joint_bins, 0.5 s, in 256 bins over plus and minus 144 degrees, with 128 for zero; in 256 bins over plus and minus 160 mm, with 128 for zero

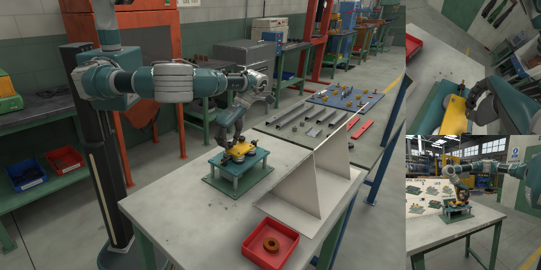R joints 98 23 -106 81 109 -115 -166, 505 -115 141, -1 1 -100, -74 -67 0, 23, tips 15 26 125, 24 64 126, 6 64 126, -10 40 66, -22 39 59. Torso joints 717. Base. Camera 585 -860 566, -20 86 -46, 98 21 -3

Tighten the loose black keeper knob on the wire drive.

126 136 130 124 146 142 168 13 130 141 124 127 122 126 128 122 126 128 128 124 129 129 124 129 128 128 128
